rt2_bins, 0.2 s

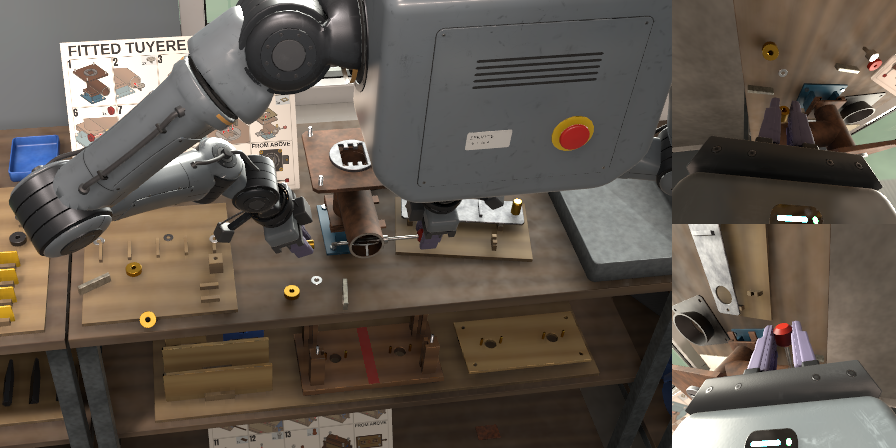R 262 -29 920, 29 -1 -96, -96 0 -29, 24. L 265 183 921, 23 -39 -89, 97 1 25, 15. Base. Camera -872 362 2075, 71 -15 -69, -17 -99 4

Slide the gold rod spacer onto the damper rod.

0 128 128 128 128 128 128 252 128 121 128 130 127 124 254 128 128 128
